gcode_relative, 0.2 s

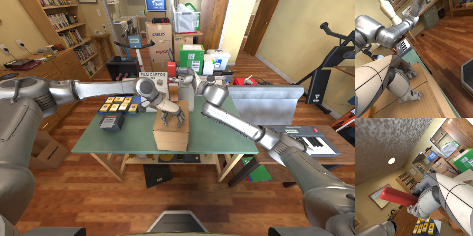R 671 28 1204, 5 100 -4, 97 -4 23, 17, tips 15 29 134, 23 60 135, 7 65 136, -11 71 130. L 533 25 1009, 0 0 -100, 3 100 0, 43, tips 14 -22 134, 24 -81 135, 6 -82 135, -12 -84 131. Base. Head 0 46. Camera 135 0 1466, 70 0 -72, 0 -100 0

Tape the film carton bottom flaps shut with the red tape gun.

T1 G91 G1 X-18.5 Y1.3 Z-1.5 A0.1 B-0.9 C0.2 S2.1
T1 M100 (thumb) -0.9 -0.7 0.9
T2 G91 G1 X0.0 Y0.0 Z0.0 A0.0 B0.0 C0.0 S46.9
